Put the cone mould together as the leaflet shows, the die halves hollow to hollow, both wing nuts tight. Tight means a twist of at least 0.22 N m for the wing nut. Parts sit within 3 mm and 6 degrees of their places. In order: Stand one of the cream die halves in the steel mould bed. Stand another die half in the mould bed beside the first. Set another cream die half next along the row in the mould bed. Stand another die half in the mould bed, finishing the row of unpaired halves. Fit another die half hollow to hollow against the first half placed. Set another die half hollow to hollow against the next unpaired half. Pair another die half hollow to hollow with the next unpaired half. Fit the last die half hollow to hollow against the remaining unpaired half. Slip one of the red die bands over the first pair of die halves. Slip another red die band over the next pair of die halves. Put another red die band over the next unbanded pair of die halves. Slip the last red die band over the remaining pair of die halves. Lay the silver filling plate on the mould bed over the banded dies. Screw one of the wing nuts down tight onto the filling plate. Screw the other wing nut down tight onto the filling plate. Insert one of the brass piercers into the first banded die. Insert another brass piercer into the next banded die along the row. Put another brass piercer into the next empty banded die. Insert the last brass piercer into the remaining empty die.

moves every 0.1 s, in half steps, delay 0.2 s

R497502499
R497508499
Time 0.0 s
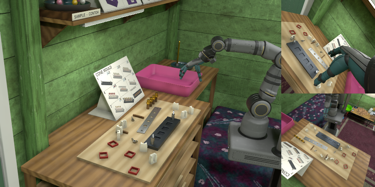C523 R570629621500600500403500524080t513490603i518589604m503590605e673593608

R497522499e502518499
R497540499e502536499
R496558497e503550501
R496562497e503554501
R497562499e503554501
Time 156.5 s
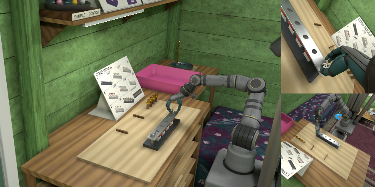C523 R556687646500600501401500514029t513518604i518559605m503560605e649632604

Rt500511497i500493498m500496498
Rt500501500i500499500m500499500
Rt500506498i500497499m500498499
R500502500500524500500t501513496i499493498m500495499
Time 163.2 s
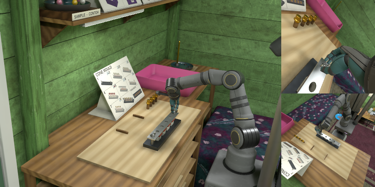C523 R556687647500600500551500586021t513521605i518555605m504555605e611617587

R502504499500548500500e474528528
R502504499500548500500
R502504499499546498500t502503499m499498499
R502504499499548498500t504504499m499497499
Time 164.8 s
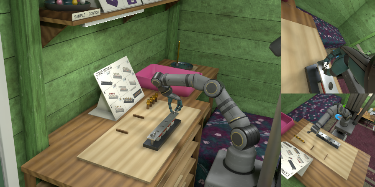C523 R557687648500600501599500513021t501522603i518552604m507559606e596633599

Rt512504501i500502501
R501504493497496499500t512505501m497496499
R502504490497460499500t511504501i500501500e526472490
R500506487496422502500t511501501i500503500m497498499
R500504487496398502500t510497501i500507500m497502499
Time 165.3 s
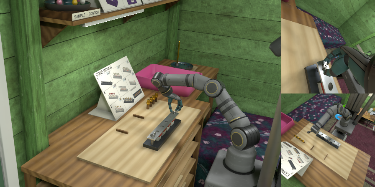C523 R557687648501600500598499519022t503521604i518554605m507558606e597632598

R499504489498398501500t507497500m498503499
R498500492500424500500t505496500m498503500
R500494496500454500500t501498500m498502500
R499478498
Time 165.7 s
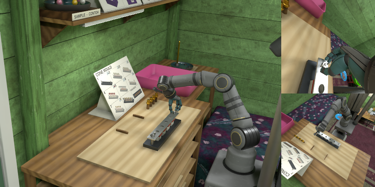C523 R557687646500600499576500565028t512519605i518560605m504560605e605623593

R500464500500492500500t499500500
R500468500m500499500
hold
hold
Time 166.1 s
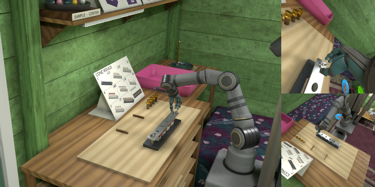C523 R557683646500600500566500575031t513518605i518561605m503561605e609619589

hold
hold
B500497500
B500489500
B500477500
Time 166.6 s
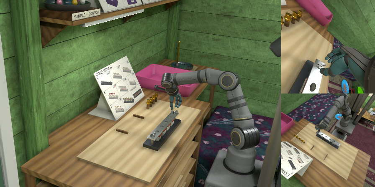C523 R557682646500600500566500575030t513518605i518561605m503560605e609619588

B500465499
B500455499
B500447500
B500440500
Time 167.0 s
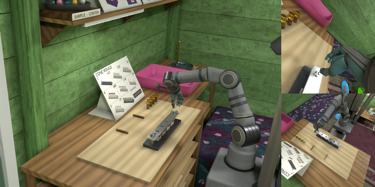C523 R560681654500600500566500575030t513518605i518561605m503560605e613619596

B500435500
B500433500
B500434500
B500437499
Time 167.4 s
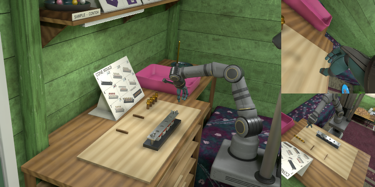C523 R573682679500600500566500575030t513518605i518561605m503560605e626619625

B500441499
B500448500
B500457500
R494498492500500500500 B500468500
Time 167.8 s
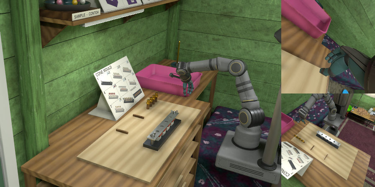C523 R583682701500600499566501575030t513518605i518561605m503560605e635619643

B500480500
R498500496 B500491500
hold
hold
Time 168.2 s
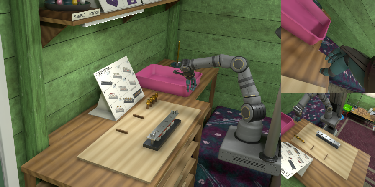C523 R589682714500600499566501575030t513518605i518561605m503560605e641619656

hold
hold
R470500499500478500500t500499500i500501500m500502500
R442500499500456500500
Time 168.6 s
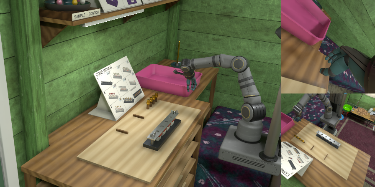C523 R589682714500600499566501575030t513518605i518561605m503560605e641619656

R408502498500430500500i500501500
R389502500501416502500
R378502501501408502500
R374500501501404502500e484524528
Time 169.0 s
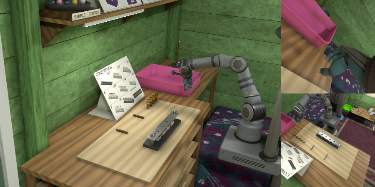C523 R581682715500600499549501587032t513517605i518562605m503562605e640619657

R374500501503404501500e482532536
R373500499501402502500e478542542
R374500501501404502500e473552544
R380504500501408502500e464562546
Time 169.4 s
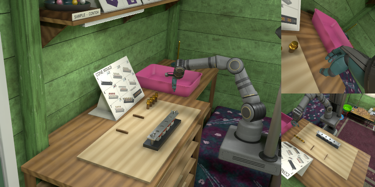C523 R560682715501600499495501600032t513517605i518562605m503562605e636623661

R402520500502424504500
R431536500502446504500
R460532499501470502500
hold
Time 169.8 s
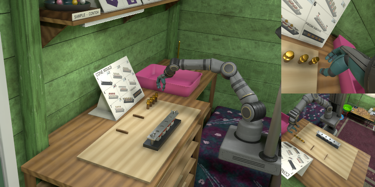C523 R538683715501600500441501581032t513517605i518562605m503562605e629635669

hold
hold
hold
hold
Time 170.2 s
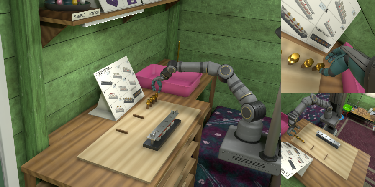C523 R535686715500600500434500575032t513517605i518562605m503562605e628637670

hold
hold
hold
R498500496
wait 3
R499516498500498500500t500503500i500497500m501497500
R499530498t500505500i500495500m501495500
R499534498t500505500i500495500m500495500
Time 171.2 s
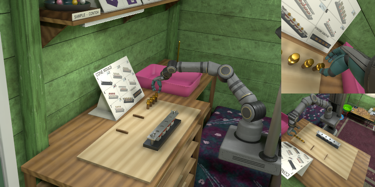C523 R535686715500600500434500575032t513517605i518562605m503562605e627637670

R499526498t500505500i500495500m500495500
R499516498t500504500i500495500m500495500
Rt500504500i500495500m500495500
Rt500504500i500495500m500495500
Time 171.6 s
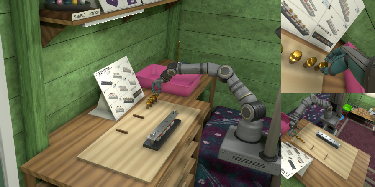C523 R535691715500600500433500574021t513523605i518556605m503556605e627638670

Rt500504500i500495500m500495500
Rt500499500i500494500m500499500
Rt500504499i500498499m500499499
Rt501509497i500497498m500498498
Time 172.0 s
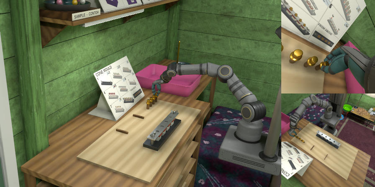C523 R535692715500600500433500574013t513525605i518551606m504552606e627638670

R499494498m500498499
R499468498i499496499
R498434496m500497499
R499404479
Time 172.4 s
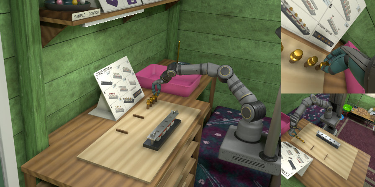C523 R535692715500600500433500574012t513526604i518551605m503552605e627638670

R499392456t500507498i500494498m500496499
R496416418t500508498i500493498e513460472
R494452383t500509497i500493497e519454466
R493482361t500510497m501496498
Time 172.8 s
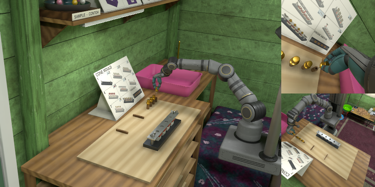C523 R535676711500600500433500574012t513527604i518551606m503552605e628632666

R496494353
R495500351
R496502353
R493502352
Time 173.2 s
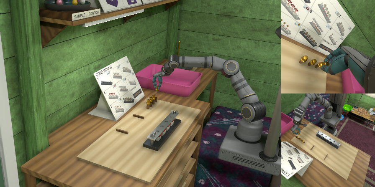C523 R534672688500600500433500574011t513527604i518550605m504552605e631624658

R493500352e493482459
R495500351e488490461
R495500351
R493500352
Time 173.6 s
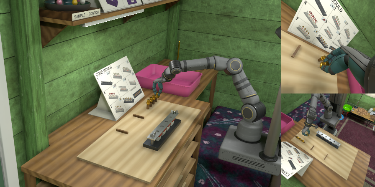C523 R533672662500600500433500574011t513527604i518550605m504552605e630620650

R493500352
R493500352
R493502352
R493502352e456520455
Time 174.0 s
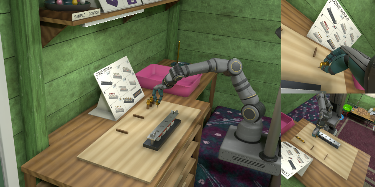C523 R532672637500600500433500574011t513527604i518550605m504552605e625621641

R493502352e453526449
R493502352e452532441
R494506359e456536432
R495522389
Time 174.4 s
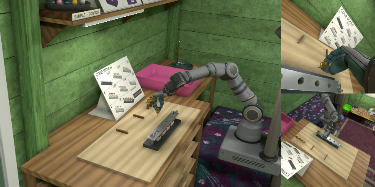C523 R531672615500600500433500574011t513527604i518550605m504552605e618624635

R497538426
R498536463
R498522483
hold
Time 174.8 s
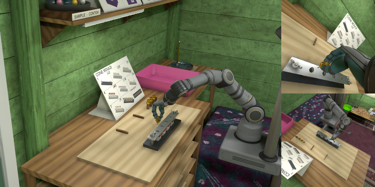C523 R530675595500600500433500575011t513527604i518550605m504552605e611630624

hold
hold
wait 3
R498504496t502510497m500495498
R500506496
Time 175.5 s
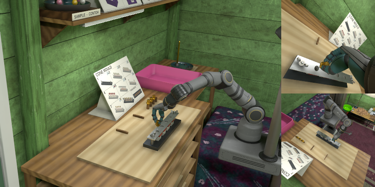C523 R530677593500600500433500574011t513527604i518550605m504552605e611630623

R500508496
R498510496
R499512498
R499514498
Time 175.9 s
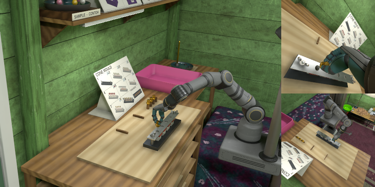C523 R531678592500600500433500574011t514527604i518550605m504551605e610630623

R499514498
R498514496
R498516496
R499516498
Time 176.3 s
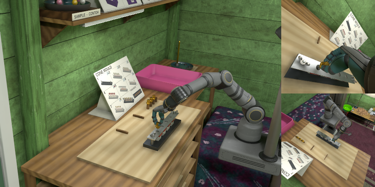C523 R531680592500600500433500574011t514527604i518550605m504551605e610631624

R499516498
R497514499t500510497
R497514499
R499516498
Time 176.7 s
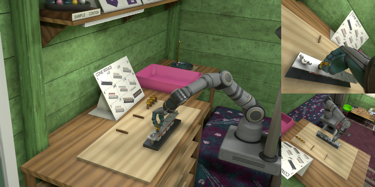C523 R531683592500600500433500574011t514527604i518550605m504551605e610631624

R499516498
R499516498
R499514498
R499512498
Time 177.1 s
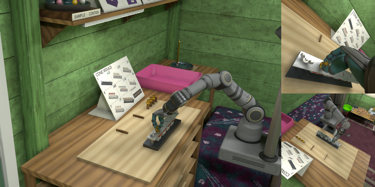C523 R531686592500600500433500574011t514527604i518550605m504551605e610632624

hold
hold
hold
hold
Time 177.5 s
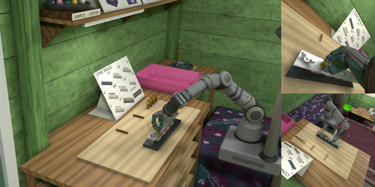C523 R531687592500600500433500574011t514527604i518550605m504551605e609632624

hold
R496502497
hold
hold
Rt499510497i499495499
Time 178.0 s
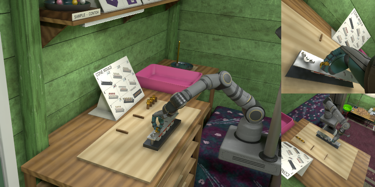C523 R530687592500600500433500574011t514527604i518550605m504551605e609632624

hold
hold
hold
Rt500505499i500497499m500498499
Rt501500500i501500500m500501500
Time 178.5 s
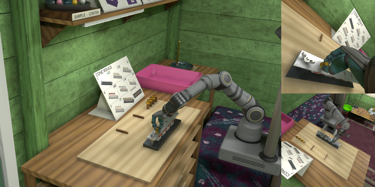C523 R530687592500600500433500574011t513527604i517550605m504551605e609632624

Rt500499500i500501500
R499500498t500499500i500502500m500502500
R499498498t500498500i499503500m500502500
R499496498t500497500i500504500m500504500
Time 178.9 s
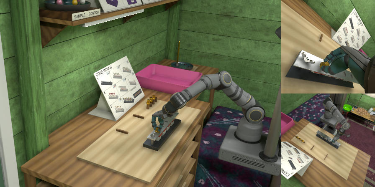C523 R530687592500600500433500574014t513525604i518551605m503553605e609632624

R499486498t500494500i500508500m500506500
R497478504t500498500i500503500m500502500
R496472529500496500500t500495500i500507500m500506500
R492474562500492500500e523476547
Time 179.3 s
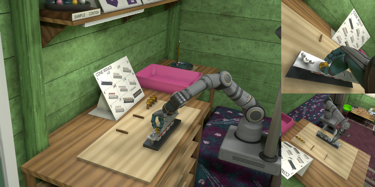C523 R530685592500600500433500574025t513521604i518558605m503558605e610631624

R489482601500488500500t500496500i500504500e534468570
R486492631500484500500e542468582
R484498650500482500500
R484500656500482500500
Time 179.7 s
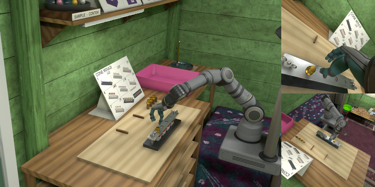C523 R529681607500600500429500570032t513517604i518562605m503562605e614627633

R484500656500482500500
R484502656500482500500
R484502656500482500500e532506571
R484502656500482500500e526516572
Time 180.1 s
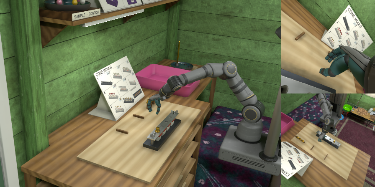C523 R527681631500600499422501563033t513517604i518562605m503562605e620624643

R484502656501482502500e520526573
R484500656501482502500
R484500656501482502500
R485504649500482500500
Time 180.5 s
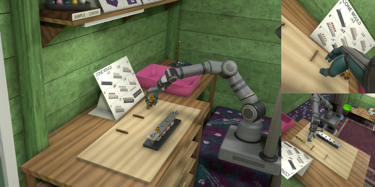C523 R524681659500600499416500554033t513517604i518562605m503562605e624626655

R487524620500484500500
R491540582
R496536542
R499522516503498501500
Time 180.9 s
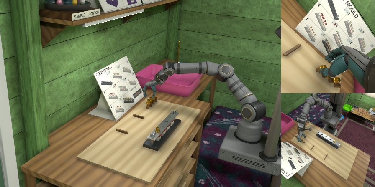C523 R522683683500600499411501545033t513517604i518562605m503562605e624634665

hold
R499502498
R498500496500500500500
hold
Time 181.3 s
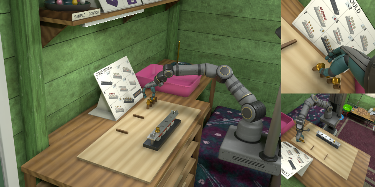C523 R522687687499600500410500544033t513517604i518562605m503562605e624637667

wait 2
R500516500t500503500i500497500m500497500
R498528501t500505500i500495500m500495500
R498534501501500497500t500505500i500495500
R497526499t500505500i500494500m500495500
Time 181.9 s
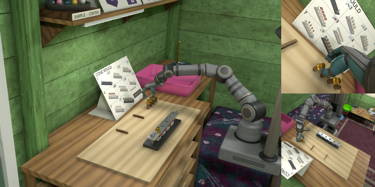C523 R521688687500600499410500544030t513518604i518561605m503561605e624637667

R499516498t500504500i500494500m500495500
Rt500504500i500494500m500495500
Rt500504500i500494500m500495500
Rt500504500i500494500m500495500
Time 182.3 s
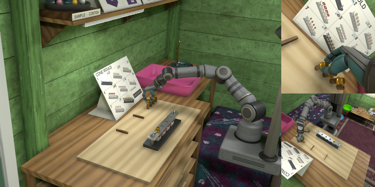C523 R521692687501600500410501544017t513524604i518553606m503554605e623639667

Rt500499500i500499500m500495500
Rt500501500i500498499m500499500
Rt500506498i500495498
R499494498t500511497i500493498m500499499
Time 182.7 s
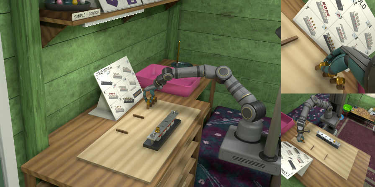C523 R521692687501600500410501544014t513524605i518550606m503550606e623639667

R499464498e505498502
R501430493t501509498m500497498
R506408466
R512408432t502509498i499493498
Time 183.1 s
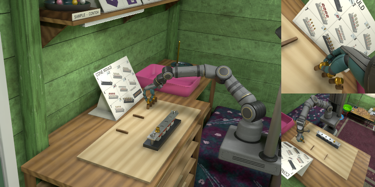C523 R521687687501600500410501544012t512526604i518549606m503551605e623638667

R518434391t502511497
R524468366t502512497i499492497m500496499e533444462
R528492351500500500500e531446458
R530500346t501511497e525452455
